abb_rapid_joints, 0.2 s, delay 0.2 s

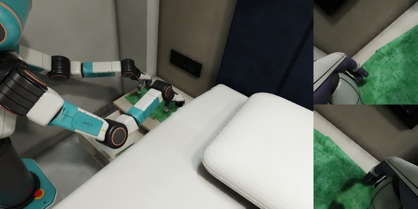R joints 57 15 -15 69 12 -61 14, 771 -237 158, 1 0 -100, 100 -7 1, 60, tips 15 10 122, 21 85 123, 4 85 123, -12 86 119, -28 87 105. L joints 70 -2 -47 55 5 -62 45, 768 -36 159, 0 0 -100, -100 0 0, 60, tips 15 -10 122, 21 -85 123, 4 -85 123, -12 -86 119, -28 -87 105. Torso joints 37. Camera 28 -778 1035, 55 48 -69, 69 -73 4
T_ROB_R: MoveAbsJ [57.2,15.1,-14.9,68.9,12.4,-60.8,13.5], vmax, fine, tool0;
T_ROB_R: g_MoveTo 59.8;
T_ROB_R: Set_thumb [15.5,10.5,121.8];
T_ROB_R: Set_index [21.4,85.1,123.2];
T_ROB_R: Set_middle [3.9,85.4,123.1];
T_ROB_R: Set_ring [-12.4,85.6,119.3];
T_ROB_R: Set_little [-27.5,86.7,105.0];
T_ROB_L: MoveAbsJ [70.4,-1.8,-47.4,54.8,4.9,-61.5,45.1], vmax, fine, tool0;
T_ROB_L: g_MoveTo 60.2;
T_ROB_L: Set_thumb [14.8,-9.7,122.2];
T_ROB_L: Set_index [20.8,-84.7,123.0];
T_ROB_L: Set_middle [4.2,-85.1,122.8];
T_ROB_L: Set_ring [-12.4,-85.6,119.4];
T_ROB_L: Set_little [-27.9,-86.8,105.0];
Set_torso [36.5];

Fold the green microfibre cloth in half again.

T_ROB_R: MoveAbsJ [57.3,15.2,-14.9,68.2,13.4,-59.9,12.7], vmax, fine, tool0;
T_ROB_R: Set_thumb [15.3,11.2,121.9];
T_ROB_R: Set_index [21.3,85.0,123.2];
T_ROB_R: Set_ring [-12.4,85.8,119.5];
T_ROB_R: Set_little [-27.4,87.0,105.3];
T_ROB_L: MoveAbsJ [70.9,-2.0,-48.1,53.6,5.4,-60.6,45.6], vmax, fine, tool0;
T_ROB_L: g_MoveTo 59.6;
T_ROB_L: Set_thumb [14.9,-9.9,122.3];
T_ROB_L: Set_index [20.8,-85.0,122.6];
T_ROB_L: Set_middle [4.3,-84.9,122.3];
T_ROB_L: Set_ring [-12.5,-85.5,119.6];
T_ROB_L: Set_little [-28.0,-87.0,105.3];
